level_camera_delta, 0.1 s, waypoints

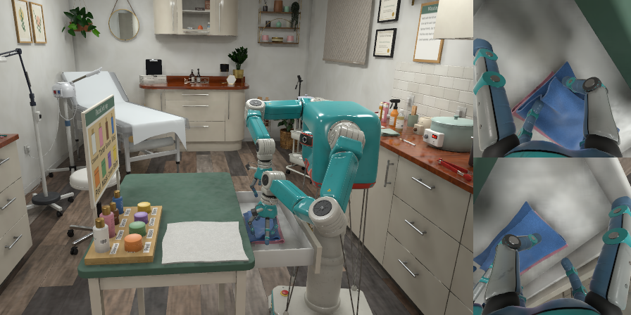R 129 611 1479, 1 100 0, 99 -1 12, 48, tips 0 -31 123, 96 0 108, 0 31 123, -92 0 112. L 105 672 1248, -17 98 -2, -98 -18 -13, 45, tips 0 29 123, 96 0 108, 0 -29 123, -95 0 109. Base. Camera 1426, 1 29 96, 100 -2 0

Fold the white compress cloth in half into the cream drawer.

R500501500500499501499t500500500i501500499m500500500r496500496 L494499500499500511501t500500500i500500500m500500500r499500499 B500500500
